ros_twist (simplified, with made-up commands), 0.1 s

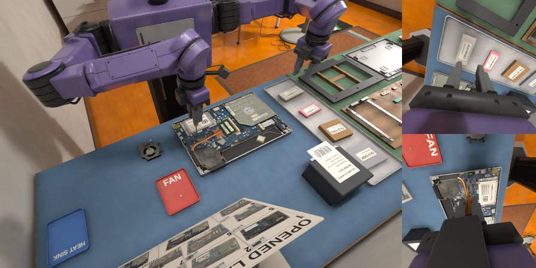R 425 3 933, 0 0 -100, -98 -22 0, 16. L 350 429 922, 0 0 -100, 93 37 0, 34. Base. Camera 846 -97 1390, -60 16 -78, 31 95 -4

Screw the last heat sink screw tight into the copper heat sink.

right_twist: {linear: {x: 0.000, y: 0.000, z: 0.000}, angular: {x: 0.00, y: 0.00, z: 0.00}}
right_gripper: {position: 0.000}
left_twist: {linear: {x: 0.000, y: 0.000, z: 0.000}, angular: {x: 0.00, y: 0.00, z: 0.00}}
left_gripper: {position: 0.034}
cmd_vel: {linear: {x: 0.000, y: 0.000}, angular: {z: 0.00}}
